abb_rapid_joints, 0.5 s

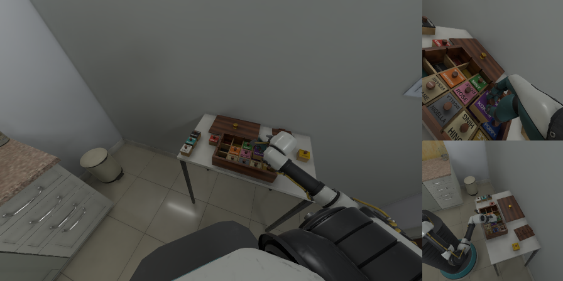R joints -14 50 117 18 -64 49, 413 -436 122, 8 -3 -100, 92 -38 8, 9, tips 15 34 124, 23 57 126, 7 59 125, -10 43 56, -22 42 51. Torso joints 447. Base. Camera 64 -34 699, 64 -23 -74, -35 -94 0
MoveAbsJ [-14.2,50.3,117.5,17.7,-64.3,49.0], vmax, fine, tool0;
g_MoveTo 9.3;
Set_thumb [15.0,33.7,123.8];
Set_index [23.5,57.0,125.6];
Set_middle [6.7,58.9,124.8];
Set_ring [-9.9,43.4,55.5];
Set_little [-22.1,42.1,50.9];
Set_torso [446.9];
Set_base [0.0,0.0,0.0];

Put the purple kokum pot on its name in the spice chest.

MoveAbsJ [-14.0,49.4,117.0,17.3,-64.1,48.3], vmax, fine, tool0;
g_MoveTo 0.0;
Set_thumb [16.2,43.8,120.5];
Set_index [22.4,51.7,123.1];
Set_middle [6.3,53.2,122.2];
Set_ring [-10.1,42.8,55.7];
Set_little [-21.6,41.8,50.9];
Set_base [-0.1,0.0,0.0];
